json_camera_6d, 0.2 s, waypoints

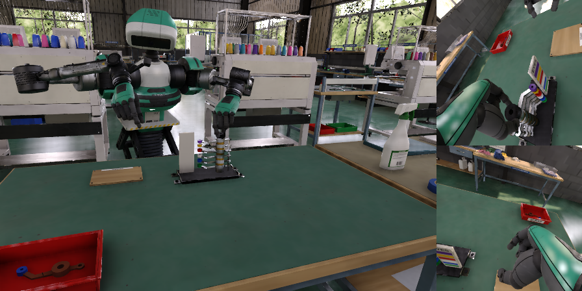R -261 -79 926, 33 89 33, 8 32 -94, 26, tips 15 18 124, 15 75 126, 7 43 74, -10 40 66, -21 40 59. L 9 -44 991, -3 95 32, 48 -27 84, 15, tips 16 -26 124, 15 -68 125, 7 -45 63, -10 -43 56, -22 -42 51. Base. Camera 428, 3 -95 -31
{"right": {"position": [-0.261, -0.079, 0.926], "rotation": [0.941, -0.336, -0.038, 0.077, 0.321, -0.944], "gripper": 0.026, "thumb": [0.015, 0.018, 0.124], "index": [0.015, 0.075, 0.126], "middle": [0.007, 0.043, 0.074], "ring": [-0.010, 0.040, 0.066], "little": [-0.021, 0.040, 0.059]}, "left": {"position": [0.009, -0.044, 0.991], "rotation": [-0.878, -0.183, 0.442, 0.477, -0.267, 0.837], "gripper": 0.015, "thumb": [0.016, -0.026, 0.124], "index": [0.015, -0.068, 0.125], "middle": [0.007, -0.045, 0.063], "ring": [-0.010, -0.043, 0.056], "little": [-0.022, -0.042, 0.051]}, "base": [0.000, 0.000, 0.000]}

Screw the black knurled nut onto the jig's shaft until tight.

{"right": {"position": [-0.261, -0.078, 0.926], "rotation": [0.941, -0.336, -0.038, 0.077, 0.322, -0.944], "gripper": 0.026, "thumb": [0.015, 0.018, 0.124], "index": [0.015, 0.076, 0.126], "middle": [0.007, 0.043, 0.073], "ring": [-0.010, 0.040, 0.065], "little": [-0.021, 0.040, 0.059]}, "left": {"position": [0.009, -0.044, 0.990], "rotation": [-0.755, -0.228, 0.615, 0.655, -0.218, 0.724], "gripper": 0.001, "thumb": [0.016, -0.029, 0.124], "index": [0.016, -0.066, 0.125], "middle": [0.007, -0.045, 0.063], "ring": [-0.010, -0.043, 0.056], "little": [-0.021, -0.042, 0.051]}, "base": [0.000, 0.000, 0.000]}
